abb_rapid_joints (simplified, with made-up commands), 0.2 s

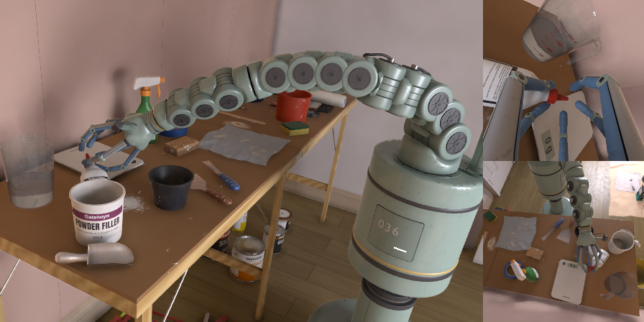R joints 32 26 12 9 -35 4 115, 566 -679 89, 40 -71 -58, -81 -57 13, 48, tips 0 -33 192, 27 -9 191, 17 23 191, -17 23 191, -30 -10 192. Torso joints 43. Camera 1163 252 604, -73 -54 -42, -63 77 11
MoveAbsJ [31.6,25.9,11.7,8.9,-35.1,4.4,114.7], v10, fine, tool0;
g_MoveTo 47.8;
Set_thumb [0.0,-33.3,192.2];
Set_index [27.0,-8.8,190.8];
Set_middle [16.6,22.9,191.1];
Set_ring [-16.9,23.3,190.7];
Set_little [-30.0,-9.7,191.8];
Set_torso [42.7];

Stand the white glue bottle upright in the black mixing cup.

MoveAbsJ [31.7,25.9,11.6,8.9,-35.0,4.5,114.7], v10, fine, tool0;
g_MoveTo 45.7;
Set_thumb [0.0,-29.2,191.1];
Set_index [27.9,-8.7,190.8];
Set_middle [16.4,23.2,191.2];
Set_ring [-17.2,23.3,190.7];
Set_little [-26.6,-8.6,191.1];
